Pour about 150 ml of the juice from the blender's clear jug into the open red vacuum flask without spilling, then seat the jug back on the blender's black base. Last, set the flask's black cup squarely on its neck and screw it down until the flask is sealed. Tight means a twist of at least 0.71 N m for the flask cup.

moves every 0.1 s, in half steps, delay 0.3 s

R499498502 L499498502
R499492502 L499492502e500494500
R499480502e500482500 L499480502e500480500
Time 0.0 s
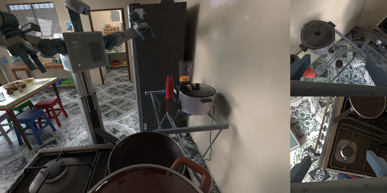C525 R384528393541590485536469412110e272476413 L508507538551573454429506430110e481489651

R498460501e500464500 L499460502e496456501
R496442501e501444502 L497442503e485426504
R496430501e502426508 L496430501e473400507
R497430503e502424508 L496428501e475402507
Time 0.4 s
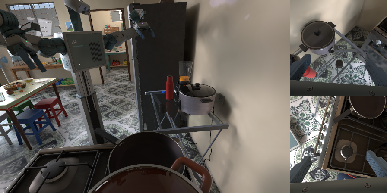C525 R384527393541590486536469412110e272475413 L508505538551573454429505430110e481489651

R497434503e501432504 L496434501e488422503
R499446502e500452494 L498446501e519468495
Re499474490 L501466502e531502492
hold
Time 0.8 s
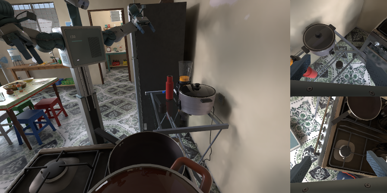C525 R384517393541590485536469412110e272465414 L508495538551573454429506430110e477475652

R500494500
hold
L495496503
hold
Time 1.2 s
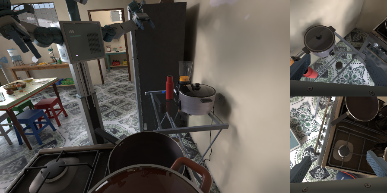C525 R384512393541590486536469412110e272459413 L508490538551573454429505430110e480472651

hold
L510520508508498506500
R501498502 L526548514518494512500
L545582521528490521500
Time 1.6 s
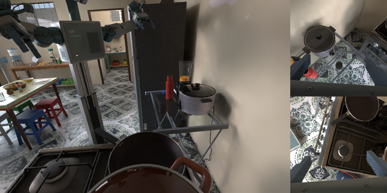C525 R384511393541590486536469412110e271460413 L508490538551573454429506430110e481472651

L555606529536488526500
L563624535539486531500
L568634540539486531500
L571638543535486532500
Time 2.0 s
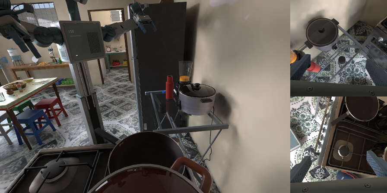C525 R384511393541590485536469412110e272459413 L512498540546581463431507428110e481469649

L572638545533486531500
L572638547526486528500
L572638547521486524500
L573636549512486522500
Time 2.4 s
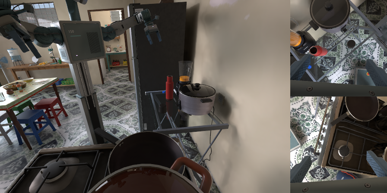C525 R384511393541590485536469412110e272459413 L523519545533593484435511425110e485462643

L571634552507486519500
L570634554500484515500
L569632556497484511500
L569632558491484506500
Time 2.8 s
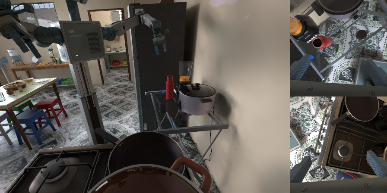C525 R384511393541590486536469412110e272459413 L535541552520598497439510421110e492462636

L570630560488484501500
L568626561485484498500
L563618560482486494500
L554600554483488492500
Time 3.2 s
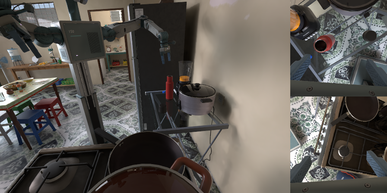C525 R384511393541590485536469412110e272459413 L547563561514599496445504416110e497471635

L543578545485490490500
L527546530
L512522515
hold
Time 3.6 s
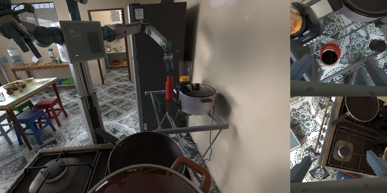C525 R384511393541590485536469412110e272459413 L557582570516598488452497412110e498481636

hold
hold
hold
hold
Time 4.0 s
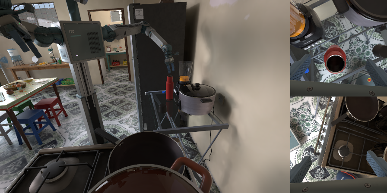C525 R384511393541590485536469412110e272459413 L559586572519597485453496412110e498483637

L497496503
L495494503
hold
hold
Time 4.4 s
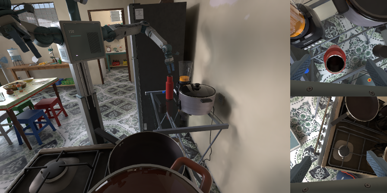C525 R384511393541590485536469412110e272459413 L559586572519597486453496412110e498483637

hold
hold
L498496501
L501498496495500497500
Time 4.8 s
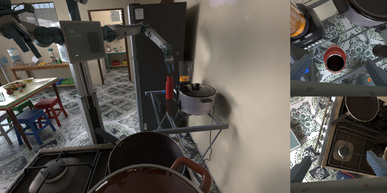C525 R384511393541590485536469412110e272459413 L559586572519597485453496412110e497485638

L508500483485500491500
L518500466471502485500
L530498451457502478500e479558528
L541492437444502469500e471574530
L551480427436500461500e465588532
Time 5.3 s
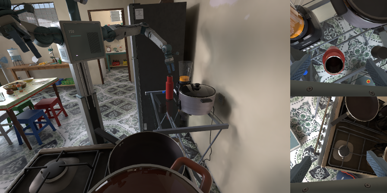C525 R384511393541590486536469412110e272459413 L560586571522596482453494412110e496486639

L556466423428496453500e457608532
L559450427424492446500
L558436439422488440500
L552426455426484437500
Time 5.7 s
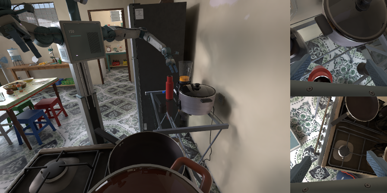C525 R384511393541590485536469412110e272459413 L567585561536582455450476417110e492497643

L544422472430480438500
L534424487437478442500
L525432500445476448500
L517442508455478456500
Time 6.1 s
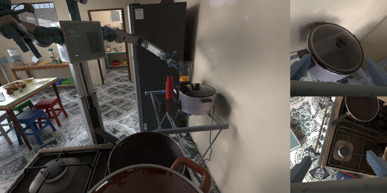C525 R384511393541590485536469412110e272459413 L576576551559544432445461427110e485515647

L507456511466480465500
L503470510477486477500
L500482506
R496498501
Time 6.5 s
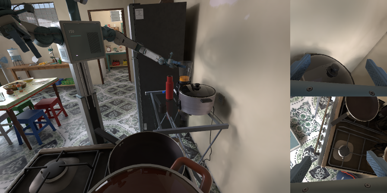C525 R384511393541590485536469412110e272459413 L581566551574505433442456432110e478532646

hold
hold
hold
L487492505499498488500
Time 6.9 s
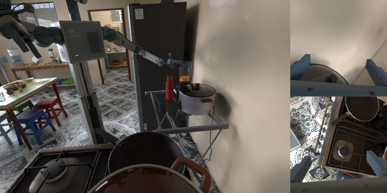C525 R384511393541590485536469412110e272459413 L581564552577495437442455432110e475538645

L476486512498494476500
L461480525496490460500
L448478538493484450500
L434482557489478443500
L427488575485472442500
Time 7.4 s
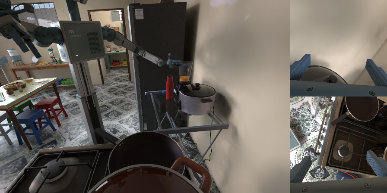C525 R384511393541590485536469412110e272459413 L580563552578491438440458432110e475539645

L425504594482468449500
L431520609479464458500
L447540619480464472500
L462558624482466486500
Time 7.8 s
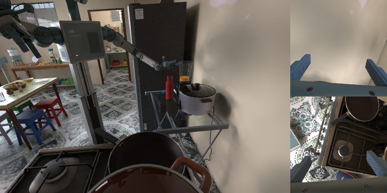C525 R384511393541590486536469412110e272459413 L571561559578466447438472427110e468544646

L483574622485470500500
L498588618488472511500
L516598608496476524500
L530606598504480532500
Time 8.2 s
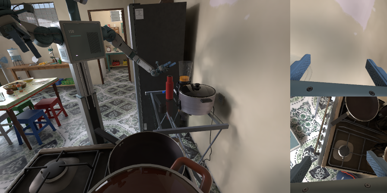C525 R384511393541590486536469412110e272459413 L562566577578448466447475419110e458551647

L544612581516486539500
L552616565526492545500
L558612547537498548500
L558606530546502548500
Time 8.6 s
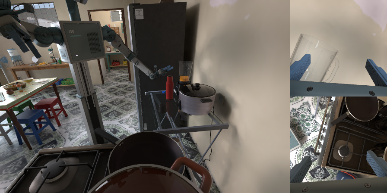C525 R384511393541590486536469412110e272459413 L564580594586454479461468414110e453554646

L552594517553506546500
L546582509554510540500
L534564503550512532500
L523548500540510525500
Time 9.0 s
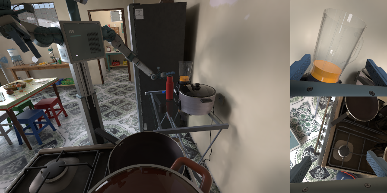C525 R384511393541590485536469412110e272459413 L572598603595480475471475408110e455554646

L513528501527506516500
hold
hold
hold
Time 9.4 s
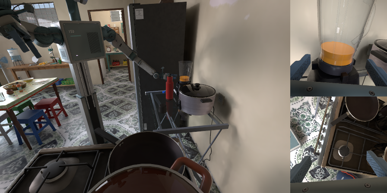C525 R384511393541590486536469412110e272459413 L579610604595506469469495405110e459552646

L498498501
hold
L504500499
L514502496
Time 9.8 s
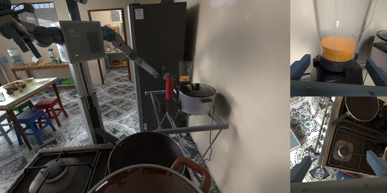C525 R384511393541590485536469412110e272459413 L580612604594512468468500405110e460552646

L527504493501502502500
L540506487
L552508484
L557508481
L559506480
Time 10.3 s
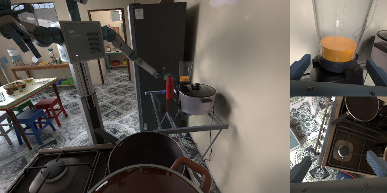C525 R384511393541590485536469412110e272459413 L582613603594512468468500405110e461553644

L557502481
L551500482
L546498486
L538498488
